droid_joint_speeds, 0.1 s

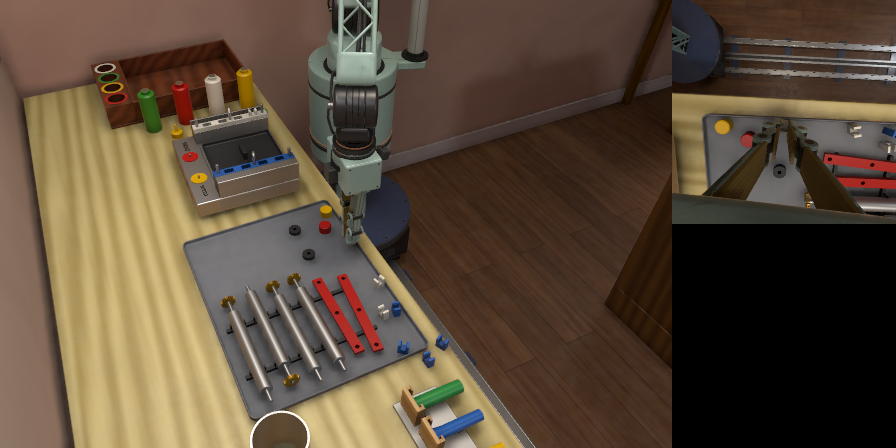R joints 8 38 111 0 31 -112, 740 -101 50, 0 0 -100, 97 24 0, 13. Torso joints 34. Base. Camera 1701 -249 980, -73 8 -68, 11 99 0

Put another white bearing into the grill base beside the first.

[0.00, -0.21, -0.06, 0.00, 0.26, 0.00, 1.00, 0.000, 0.000, 0.000, 0.00]
